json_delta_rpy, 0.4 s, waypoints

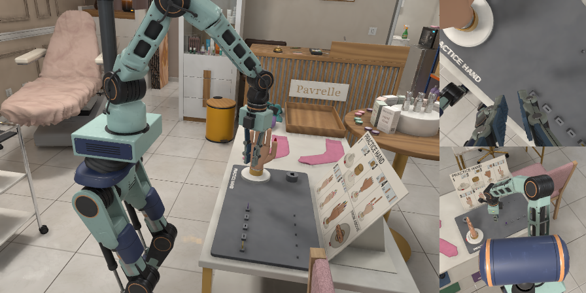R 465 25 175, 0 0 -100, 88 -48 0, 19. Base. Camera 497 -1003 693, -13 90 -42, 99 16 5

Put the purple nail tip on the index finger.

{"arm": {"position": {"x": 7.3, "y": -69.5, "z": -67.0}, "rotation": {"roll": -0.2, "pitch": -0.1, "yaw": 25.7}}, "base": {"forward": -0.2, "left": 0.2, "turn_left": 0.0}}
